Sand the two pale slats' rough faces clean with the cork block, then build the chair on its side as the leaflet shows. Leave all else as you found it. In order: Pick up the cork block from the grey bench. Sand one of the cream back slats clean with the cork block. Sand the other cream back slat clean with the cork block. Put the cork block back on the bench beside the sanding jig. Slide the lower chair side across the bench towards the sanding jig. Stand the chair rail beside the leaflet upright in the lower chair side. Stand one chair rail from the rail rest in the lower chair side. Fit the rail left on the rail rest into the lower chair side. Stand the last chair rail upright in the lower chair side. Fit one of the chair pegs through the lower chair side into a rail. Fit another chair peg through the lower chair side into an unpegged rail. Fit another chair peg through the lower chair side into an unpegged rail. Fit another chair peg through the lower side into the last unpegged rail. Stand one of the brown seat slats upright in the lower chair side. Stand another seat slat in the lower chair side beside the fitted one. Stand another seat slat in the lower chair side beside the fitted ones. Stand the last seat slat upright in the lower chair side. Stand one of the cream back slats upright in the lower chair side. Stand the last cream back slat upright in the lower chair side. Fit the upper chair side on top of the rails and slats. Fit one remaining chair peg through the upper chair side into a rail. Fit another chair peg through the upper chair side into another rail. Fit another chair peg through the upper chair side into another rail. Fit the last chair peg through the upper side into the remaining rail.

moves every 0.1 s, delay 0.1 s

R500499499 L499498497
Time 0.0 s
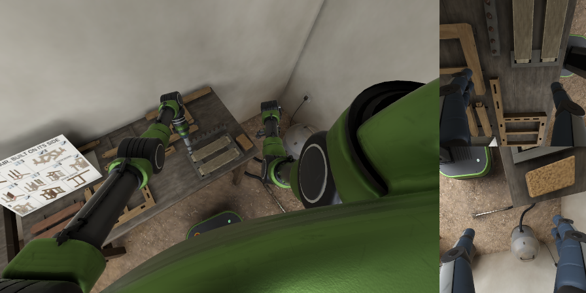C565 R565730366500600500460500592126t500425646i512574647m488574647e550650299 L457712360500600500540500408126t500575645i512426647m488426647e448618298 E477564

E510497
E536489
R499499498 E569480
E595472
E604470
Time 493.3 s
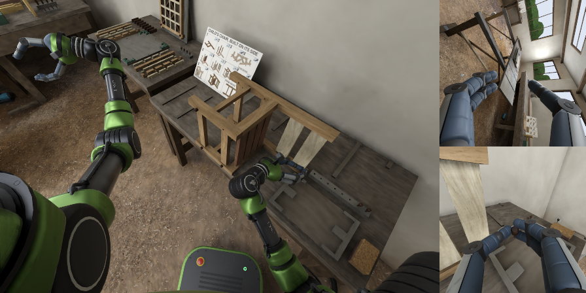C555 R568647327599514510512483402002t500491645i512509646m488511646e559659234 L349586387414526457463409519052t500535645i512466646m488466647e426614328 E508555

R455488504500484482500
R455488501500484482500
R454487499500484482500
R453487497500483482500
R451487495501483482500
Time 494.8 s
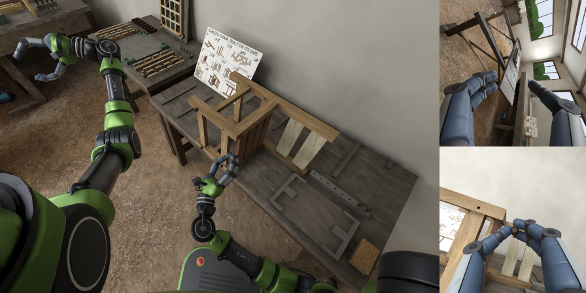C555 R506630330550446568555459427002t500490645i512509646m488511646e561659234 L349586387414526457463409519052t500535645i512466646m488466647e426614328 E508555

R473486525504485480500
R481488529504487482500
R489490530503489485500
R495494522502493490500
hold
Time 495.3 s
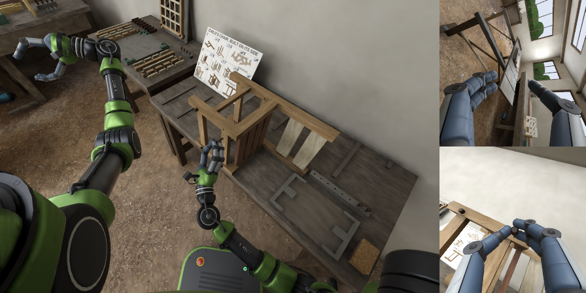C555 R495624341521433571556449435002t500490645i512509646m488511646e560659235 L349586387414526457463409519052t500535645i512466646m488466647e426614328 E508555

hold
hold
R502499499
hold
R501500500
R501501502
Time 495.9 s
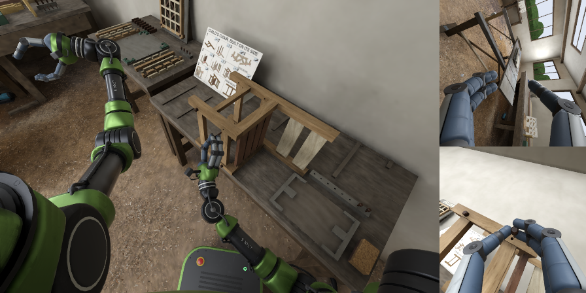C555 R495624343518432571556447436002t500490645i512509646m488511646e560659235 L349586387414526457463409519052t500535645i512466646m488466647e426614328 E508555

R501501504
R501501505
R502501504
R503500504
R505500503
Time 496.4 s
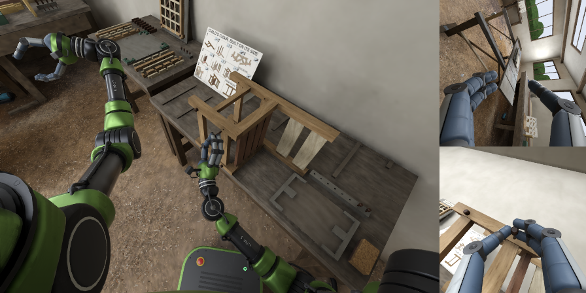C555 R495625345518432571556447436002t500490645i512509646m488511646e559659235 L349586387414526457463409519052t500535645i512466646m488466647e426614328 E508555

R505499503
R506499503
R506499503
R505499503
R505500503
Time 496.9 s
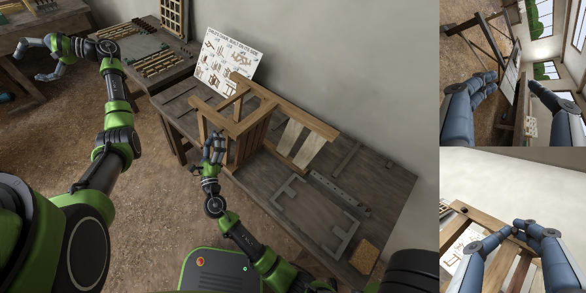C555 R497625347518432571556447436002t500490645i512509646m488511646e559659235 L349586387414526457463409519052t500535645i512466646m488466647e426614328 E508555

R505499503
R506499503
R505499503
hold
hold
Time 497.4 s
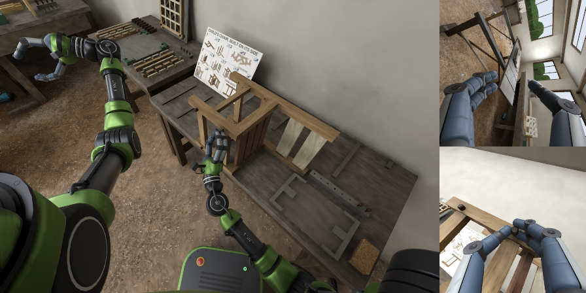C555 R499625349518432571556447436002t500490645i512509646m488511646e559659235 L349586387414526457463409519052t500535645i512466646m488466647e426614328 E508555

hold
Rt500506498i500495498m500493497
Rt500502499i500498499m500498499
Rt500499500i500501500m500501500
Rt500498500i500502500m500502500
Rt500497500i500503500m500503500
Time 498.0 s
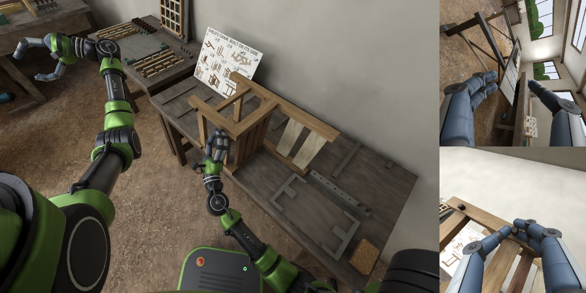C555 R499625349518432571556447436006t500489645i512510646m488512646e559659235 L349586387414526457463409519052t500535645i512466646m488466647e426614328 E508555

Rt500496500i500504500m500504500
Rt500494500i500505500m500505500
Ri500505500m500502500
Rm500501500
hold
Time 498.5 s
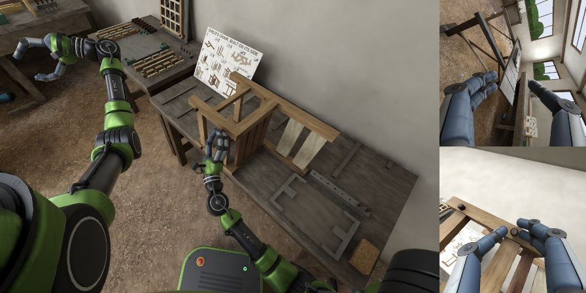C555 R499625349518432571556447436017t500482645i512516646m488517646e559659235 L349586387414526457463409519052t500535645i512466646m488466647e426614328 E508555

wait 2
R501499498
R498499495
R495499492
R493499490
R494499490501501499500
R498498489502503498500
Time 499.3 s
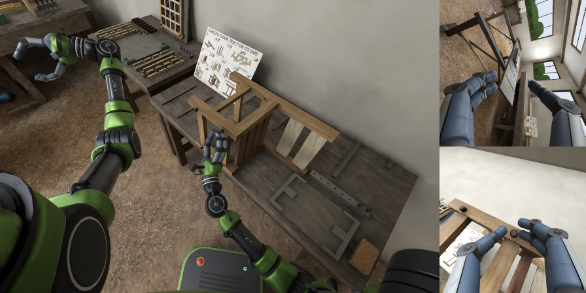C555 R497625347518432571556447436018t500482645i512517646m488517646e559659235 L349586387414526457463409519052t500535645i512466646m488466647e426614328 E508555

R502497487503505498500
R506496488503507497500
R508495490503506498500
R508496495502504498500
R508497500
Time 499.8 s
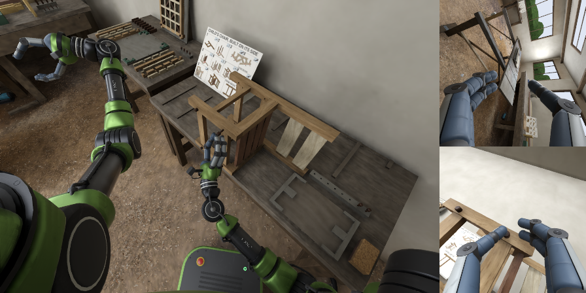C555 R499623342521429567549448430018t500482645i512517646m488517646e560659235 L349586387414526457463409519052t500535645i512466646m488466647e426614328 E508555

R508499504
R507499505
R507499504
R506499503
R505499503
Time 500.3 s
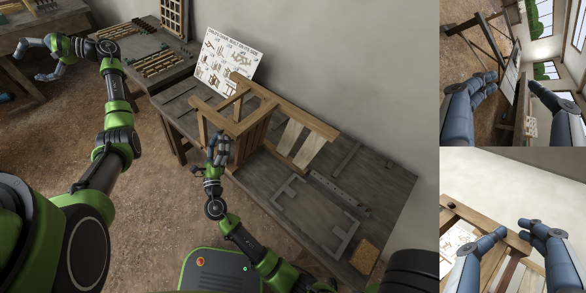C555 R501623344521429567548448429018t500482645i512517646m488517646e560659234 L349586387414526457463409519052t500535645i512466646m488466647e426614328 E508555

R505499502
R504500502
R503500500
R498500496
R494499491
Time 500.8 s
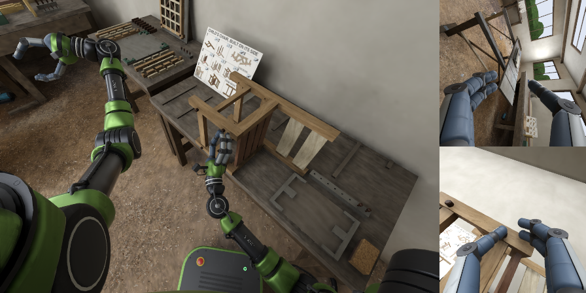C555 R502623345521429567548448430018t500482645i512517646m488517646e560659234 L349586387414526457463409519052t500535645i512466646m488466647e426614328 E508555

R489499487
R487499486
R491499489
R495499494
hold
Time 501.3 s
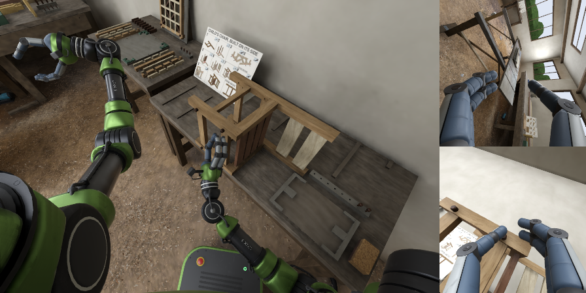C555 R498623341521429567548448430018t500482645i512517646m488517646e560659235 L349586387414526457463409519052t500535645i512466646m488466647e426614328 E508555

hold
hold
R507506492498504502500
R516513486497507505500
R531520482495512508500
R545523484494515510500
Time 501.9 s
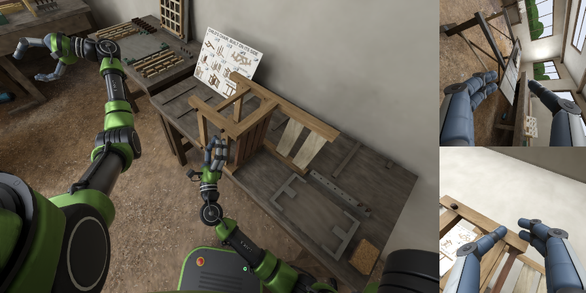C555 R502626338528432568546448428018t500482645i512517646m488517646e562659233 L349586387414526457463409519052t500535645i512466646m488466647e426614328 E508555

R555523486494518511500
R560521489494519512500
R563518491495520512500
R564514493496520512500
R564511495497521513500
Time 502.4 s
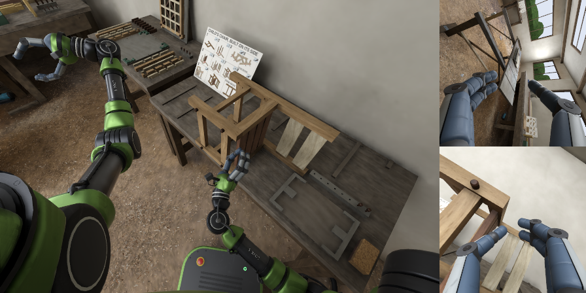C555 R527636334556444562534448422018t500482645i512517646m488517646e567658228 L349586387414526457463409519052t500535645i512466646m488466647e426614328 E508555

R564508496498521513500
R564506497499521514500
R565505497500520514500
R565503496500520514500
R565503495501520514500
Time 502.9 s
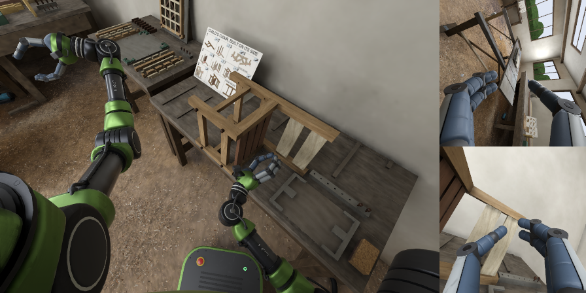C555 R552639332579457544521451415018t500482645i512517646m488517646e566658225 L349586387414526457463409519052t500535645i512466646m488466647e426614328 E508555

R565502493501520514500
R565503492502520514500
R566503490503519514500
R566503488504519514500
R566504486505518515500
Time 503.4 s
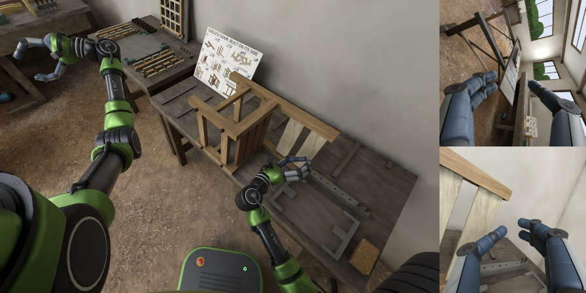C555 R580641329595474519505455411018t500482645i512517646m488517646e563658224 L349586387414526457463409519052t500535645i512466646m488466647e426614328 E508555

R565505483506518515500
R565507481507517515500
R564510479507516515500
R562513477508515516500
R560517476509515516500
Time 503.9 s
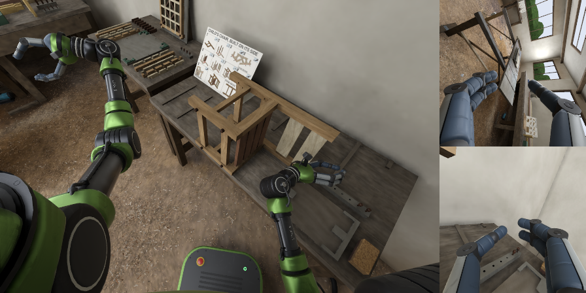C555 R607644321600494492491463408018t500482645i512517646m488517646e559658225 L349586387414526457463409519052t500535645i512466646m488466647e426614328 E508555

R559520474510515516500
R557523473510514516500
R555525472510514516500
R554525470511514516500
R553525469512514516500
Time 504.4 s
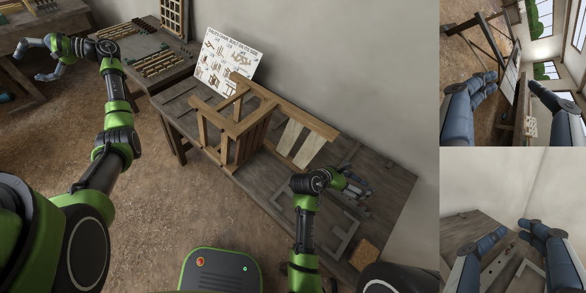C555 R633656309593522470477472407018t500482645i512517646m488517646e555658228 L349586387414526457463409519052t500535645i512466646m488466647e426614328 E508555

R552524466513515515500
R550523464513515513500
R548522462514515512500
R547521460515515512500
R545522458515515511500
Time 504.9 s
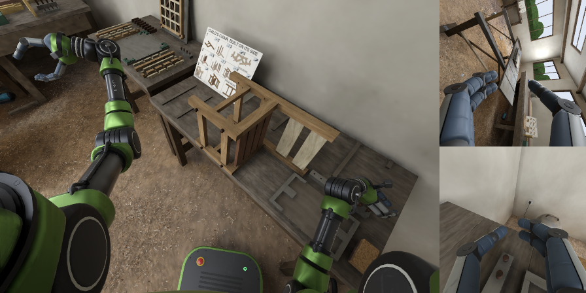C555 R653666294578546458461484409018t500482645i512517646m488517646e555659232 L349586387414526457463409519052t500535645i512466646m488466647e426614328 E508555

R542523456515515510500
R539524455516514509500
R535525453517514509500
R530523455516514508500
R520516468512510506500
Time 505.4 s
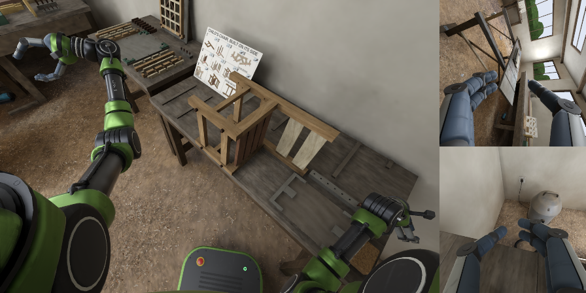C555 R668676277562565456445496416018t500482645i512517646m488517646e557659236 L349586387414526457463409519052t500535645i512466646m488466647e426614328 E508555

R510508483
hold
hold
R500500499
hold
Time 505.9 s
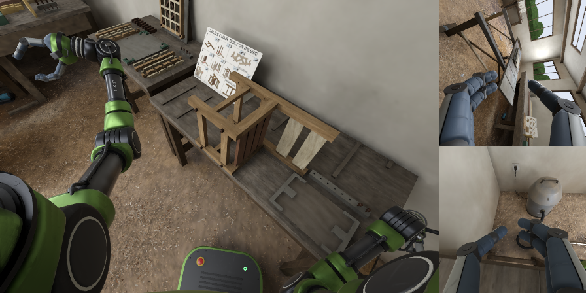C555 R671679271557571458440500420018t500482645i512517646m488517646e558659236 L349586387414526457463409519052t500535645i512466646m488466647e426614328 E508555

R501498499 L500497498
R501491499e501491500 L500490498e500490501
R500482499e501482500 L500481499e500481501
R500472499e501475500 L500472499e500473501
R500468499e501473501 L501467498e500470502
R500468499e502473501 L501468498e500470502
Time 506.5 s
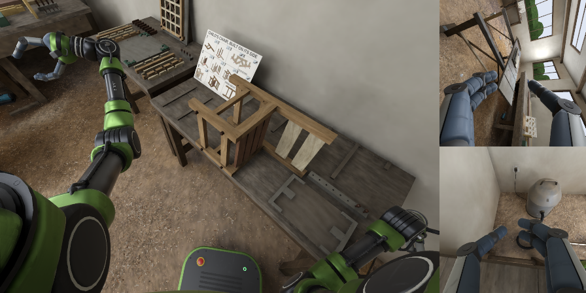C555 R671679271557571458440500420018t500482645i512517646m488517646e558658236 L348585387414526457464409519052t500535645i512466646m488466647e426612328 E508555

R500471499e501473501 L501470499e500471501
R500475499e500473500 L500475499e500473500
R500482499e499476499 L500482499e500477499
R500491499 L500490498
hold
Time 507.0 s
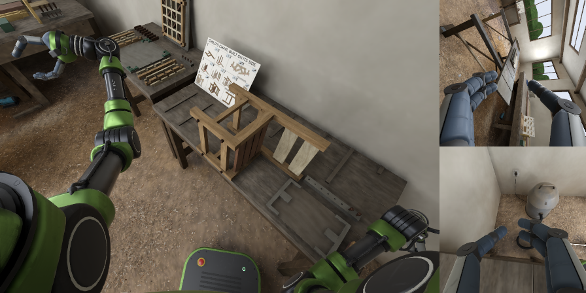C555 R671679271557571458440500420018t500482645i512517646m488517646e558658236 L349586387414526457463409519052t500535645i512466646m488466647e426613328 E508555

hold
hold
hold
B504505500
B513515500
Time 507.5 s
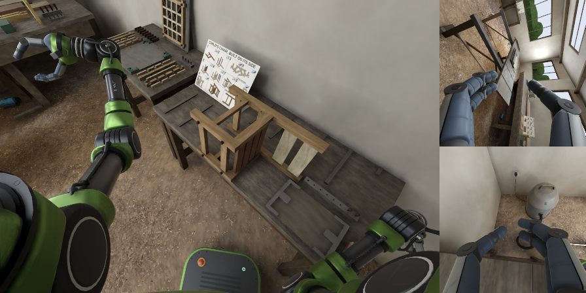C555 R671680271557571458440500420018t500482645i512517646m488517646e557659237 L348586387414526457464409519052t500535645i512466646m488466647e425614329 E508555

B522526501
B530536501
R496497503499500499500 B536543502
R497498501 B540547502
B539547502
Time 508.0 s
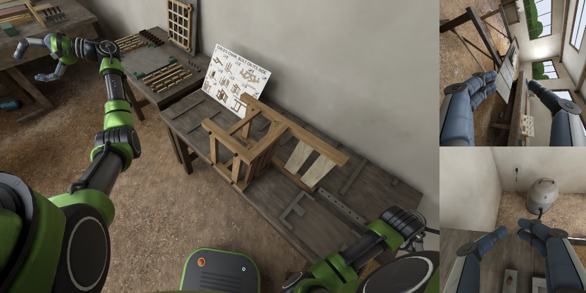C555 R671679271557570457440500420018t500482645i512517646m488517646e558659236 L348586387414526457463409519052t500535645i512466646m488466647e426614328 E508555

B536543501
B531537501
B524528501
B515517501
hold
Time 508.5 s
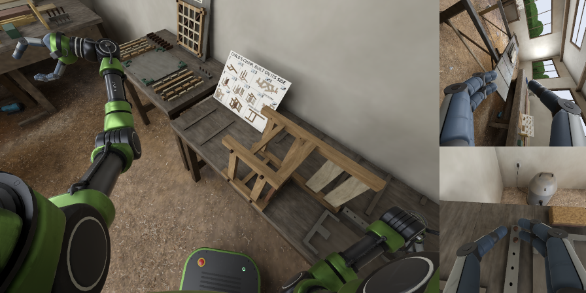C556 R672679270557570457440500420018t500482645i512517646m488517646e559659234 L349587386414526457463409519052t500535645i512466646m488466647e428614326 E508555

hold
R503501497
hold
hold
hold
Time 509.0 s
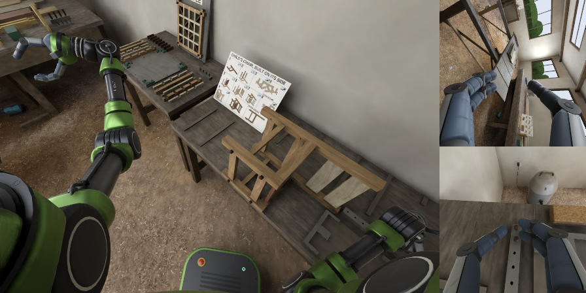C555 R671680271557571457440500420018t500482645i512517646m488517646e557659237 L348586387414526457464409519052t500535645i512466646m488466647e425614329 E508555

hold
hold
hold
hold
hold
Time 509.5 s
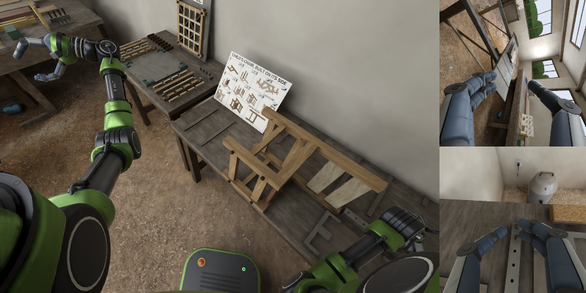C555 R671679271557570457440500420018t500482645i512517646m488517646e557659237 L349586387414526457464409519052t500535645i512466646m488466647e426614328 E508555

hold
R499512500
R499524500
R499534499
R499534500
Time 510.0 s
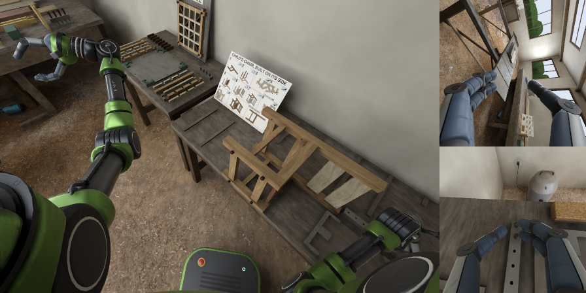C555 R671687271557570457440500420018t500482645i512517646m488517646e557659236 L349586387414526457463409519052t500535645i512466646m488466647e426614328 E508555

R499525500
hold
R500504499
hold
hold
R500504499
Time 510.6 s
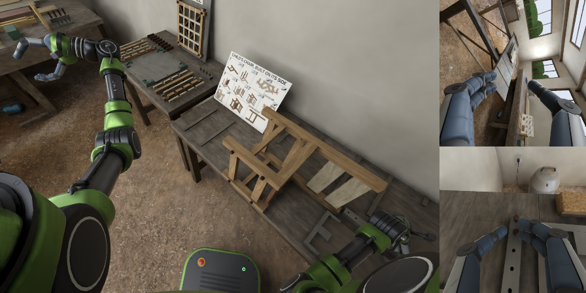C555 R671692271557570457440500420018t500482645i512517646m488517646e556659235 L349586387414526457463409519052t500535645i512466646m488466647e426614328 E508555

R501509499501500501500
R501513498
R501513498
R500511498
R500509499
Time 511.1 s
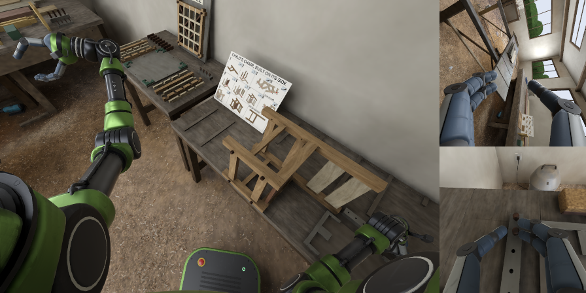C555 R671696271556571458440500420018t500482645i512517646m488517646e556659235 L349586387414526457463409519052t500535645i512466646m488466647e426614328 E508555

R500506499
hold
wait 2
R500500498
R500500497
hold
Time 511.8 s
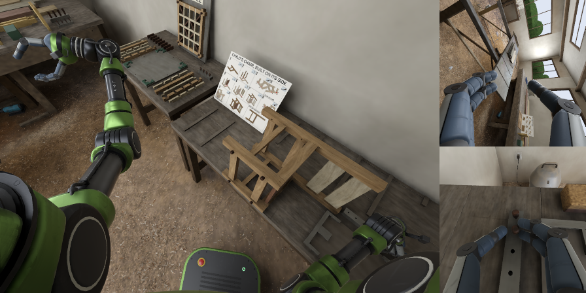C555 R671698271556571458440500420018t500482645i512517646m488517646e556659235 L349586387414526457463409519052t500535645i512466646m488466647e426614328 E508555

Rm500501501
hold
Rt500504500i500496500m500496500
Rm500494500
Rt500504500
R500500499t500504500i500496500m500499499
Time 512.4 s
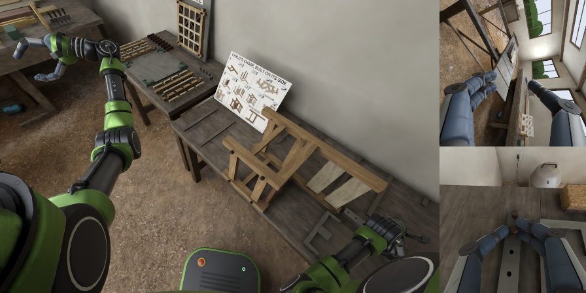C555 R671698271556571458440500420011t500486645i512513646m488515648e555659235 L349586387414526457463409519052t500535645i512466646m488466647e426614328 E508555

Rt500504500i500496500m500500499
Rt500504500
Rt500499500i500496500
Rt500502499i500499500m500497499
Rt500506497i500497498m500494498
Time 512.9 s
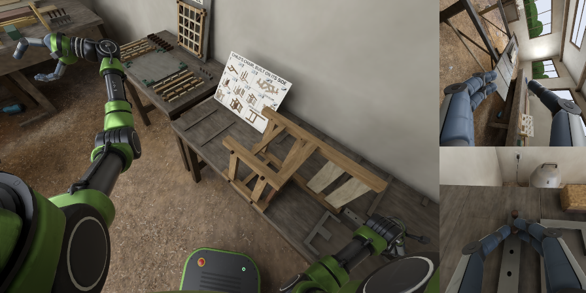C555 R671698271556571458440500420008t500488645i512510647m488516647e555659235 L349586387414526457463409519052t500535645i512466646m488466647e426614328 E508555

Rt500507497i500497498m500494498
Rm500494498
Rt500506498i500497499m500493498
Rt500507498i500496499
Rt500508497m500491497
hold
Rt500509496i500495498
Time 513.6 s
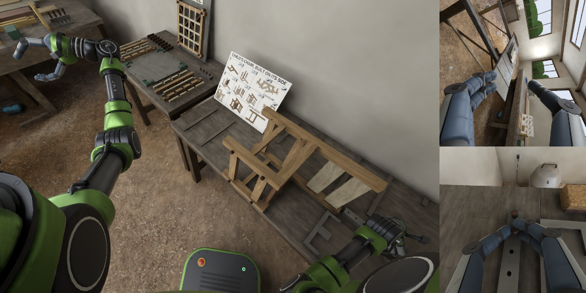C555 R671698271556571458440500420006t500489645i512509646m488516647e555659235 L349586387414526457463409519052t500535645i512466646m488466647e426614328 E508555

hold
R500499499i500496498m500490496
hold
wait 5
Rt500504498i500499499m500495498
Rt500499500i500500501m500499500
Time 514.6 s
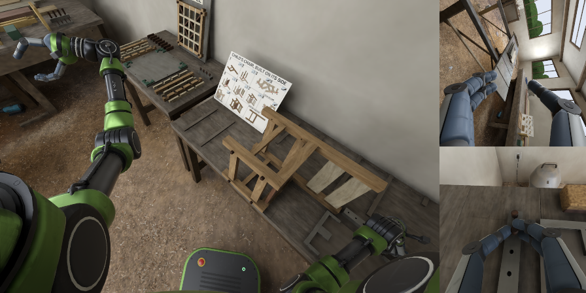C555 R671698271556571458440500420005t500490645i512508645m488516647e555659235 L349586387414526457464409519052t500535645i512466646m488466647e426614328 E508555

Rt500498500i500502500m500504501
Rt500497500i500503500m500505501
Rt500497500i500505500m500506500
Rt500497500m500502500
Rt500497500i500504500m500499500
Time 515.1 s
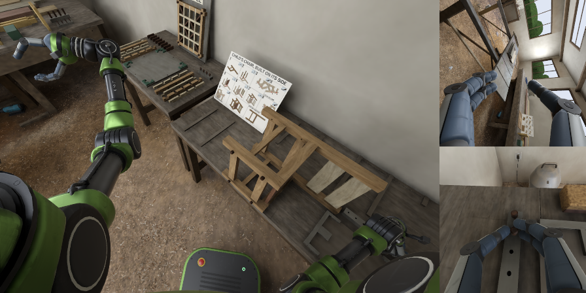C555 R671698271556571458440500420013t500486645i512512645m488519647e555659235 L349586387414526457463409519052t500535645i512466646m488466647e426614328 E508555

Ri500503501
Rt500498501i500503501
Rt500498501i500503501
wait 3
R500499499
hold
R500499500
hold
hold
R500500499
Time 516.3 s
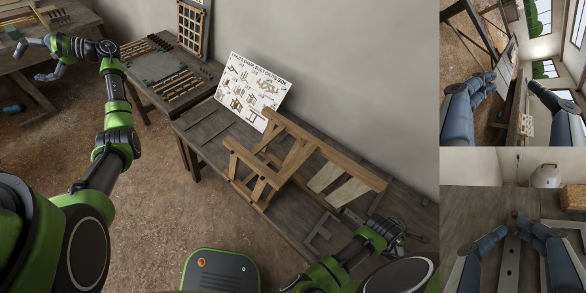C555 R671698271556571458440500420018t500482646i512517646m488518647e555659235 L349586387414526457463409519052t500535645i512466646m488466647e426614328 E508555

hold
hold
hold
R500500499
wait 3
R500500499t500505500i500496500m500494500
hold
Rt500506500i500495500m500494500
R500500499t500506499i500495500m500494499
Rt500506499i500495500m500494499
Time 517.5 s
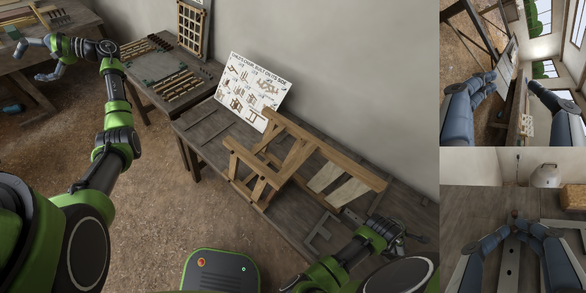C555 R671698271556571458440500420007t500488646i512512647m488512647e555659235 L349586387414526457463409519052t500535645i512466646m488466647e426614328 E508555

Rt500500499i500498500m500499500
Rt500504498i500498498m500496498
Rt500508497i500496498m500493497
Rt500511495i500494497m500492496
Rt500510496
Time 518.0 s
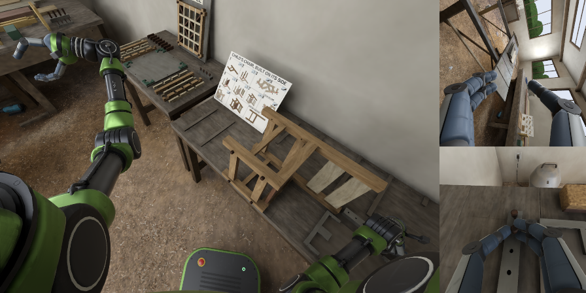C555 R671698271556571458440500420003t500490645i512510646m488510647e555659235 L349586387414526457463409519052t500535645i512466646m488466647e426614328 E508555

Rt500509496m500492497
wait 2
Rt500504498i500497499m500496498
Rt500501500i500499500m500500499
Rt500499500i500502500m500502500
Rt500497500i500503500m500503500
Rt500496500i500504500m500504500
Rt500495500i500505500m500505500
Rt500496500m500503500
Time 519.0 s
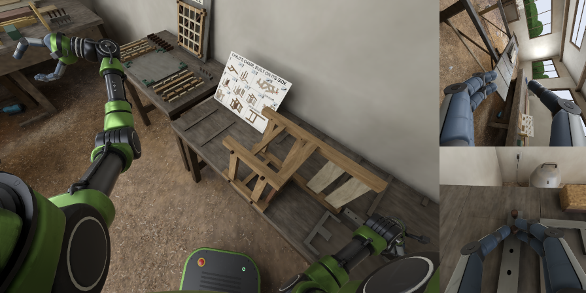C555 R671698271556571458440500420011t500486645i512514646m488514646e555659235 L349586387414526457463409519052t500535645i512466646m488466647e426614328 E508555

Rt500497500
hold
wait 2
R501500498
hold
R502500498
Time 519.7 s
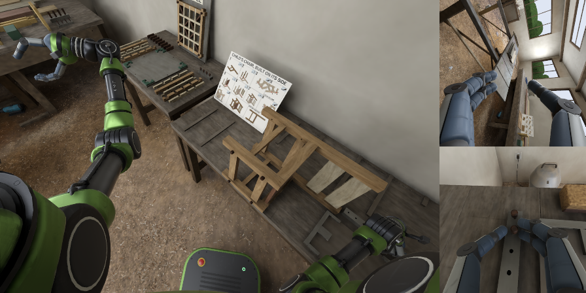C555 R671698271556571458440500420017t500482645i512517646m488517646e555659235 L349586387414526457463409519052t500535645i512466646m488466647e426614328 E508555

hold
hold
hold
Rt500504500i500497500m500496500
Ri500496500m500495500
Rt500504500
